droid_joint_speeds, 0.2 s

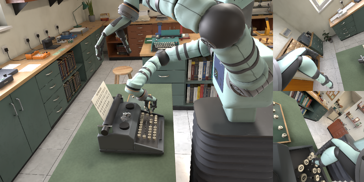R joints 71 30 -77 82 150 -138 -89, 391 -117 99, 0 0 -100, -88 -48 0, 4, tips 12 27 105, 13 49 106, 6 37 56. L joints 138 72 -99 97 134 -115 115, 469 241 544, 0 0 -100, -86 -50 0, 81, tips 13 10 103, 18 -89 104, 3 -90 105. Torso joints 321. Base. Camera 306 888 746, 14 -88 -46, -99 -12 -7

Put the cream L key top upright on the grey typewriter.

[0.20, -0.27, -0.32, -0.09, -0.15, 0.06, -0.48, 1.00, 0.000, 0.000, 0.000, 0.000, 0.000, 0.000, 0.000, 0.000, 0.000, 0.01, -0.01, 0.00, -0.02, 0.01, -0.01, 0.00, 0.00, 0.000, 0.000, 0.000, 0.000, 0.000, 0.000, 0.000, 0.000, 0.000, -0.004, 0.000, 0.000, 0.00]
